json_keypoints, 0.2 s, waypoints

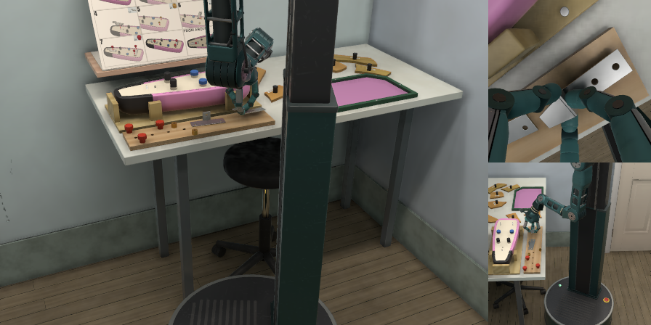R 41 -342 842, -4 -9 -100, -76 65 -2, 10, tips 0 -19 150, 3 2 149, -15 9 150. Base. Camera 8 1238 1549, 2 -87 -49, -100 -2 1
{"arm": {"points": [45.8, -331.4, 961.3, 51.8, -351.6, 842.2, 29.2, -332.4, 841.5], "thumb": [0.0, -18.5, 150.0], "index": [3.1, 1.8, 148.8], "middle": [-14.9, 8.6, 149.7]}, "base": [0.0, 0.0, 0.000]}

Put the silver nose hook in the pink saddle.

{"arm": {"points": [46.1, -330.9, 975.5, 48.4, -347.8, 856.3, 33.2, -334.9, 855.9], "thumb": [0.0, -1.6, 141.1], "index": [-16.5, -9.8, 132.7], "middle": [7.1, -4.4, 135.1]}}
